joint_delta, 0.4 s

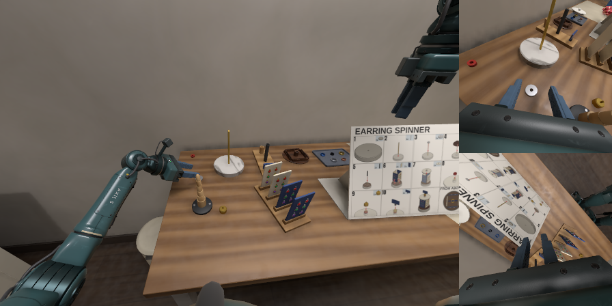R joints -27 133 28 67 -54 99 124, 458 -467 1200, 0 0 -100, -83 56 0, 23. L joints 39 19 -22 80 -113 69 -43, 608 93 922, 39 -72 -57, -88 -48 0, 54. Torso joints 390. Base. Head -5 34. Camera 117 -8 1336, 82 -8 -57, -9 -100 0

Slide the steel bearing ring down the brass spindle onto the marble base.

L504493491480489487497500 B500500500
